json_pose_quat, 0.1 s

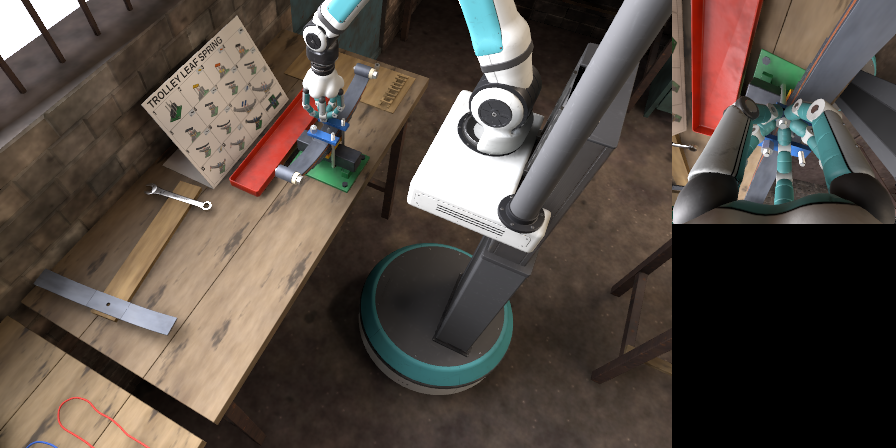R 496 -17 1019, 0 0 -100, -86 50 0, 16, tips 0 -16 145, 14 -4 145, 8 13 145, -9 14 146, -17 -6 146. Base. Camera 30 793 1923, 25 -47 -85, -88 -47 0
{"arm": {"position": [0.496, -0.017, 1.019], "rotation": [0.000, 0.499, -0.867, 0.000], "gripper": 0.016, "thumb": [0.000, -0.016, 0.145], "index": [0.014, -0.004, 0.145], "middle": [0.008, 0.013, 0.145], "ring": [-0.009, 0.014, 0.146], "little": [-0.017, -0.006, 0.146]}, "base": [0.000, 0.000, 0.000]}

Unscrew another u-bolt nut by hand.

{"arm": {"position": [0.497, -0.017, 1.018], "rotation": [0.000, 0.466, -0.885, 0.000], "gripper": 0.020, "thumb": [0.000, -0.019, 0.145], "index": [0.017, -0.006, 0.145], "middle": [0.010, 0.015, 0.145], "ring": [-0.012, 0.016, 0.146], "little": [-0.020, -0.007, 0.146]}}
